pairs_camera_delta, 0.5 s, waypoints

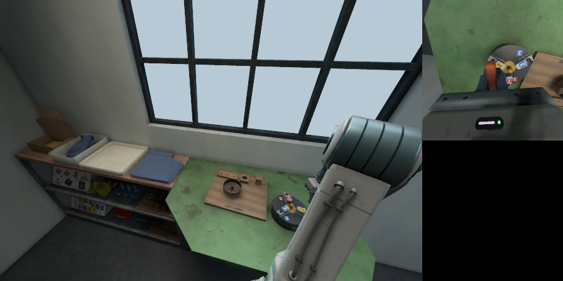R 441 262 658, 1 84 54, -100 -1 2, 15. Base. Camera 735, 0 -85 -53

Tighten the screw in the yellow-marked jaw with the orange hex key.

position x=+0 y=+1 z=-1 rotation rx=+0.3 ry=+57.6 rz=+37.0 grip=-15 | base forward=+0 left=+0 turn_left=+0.0
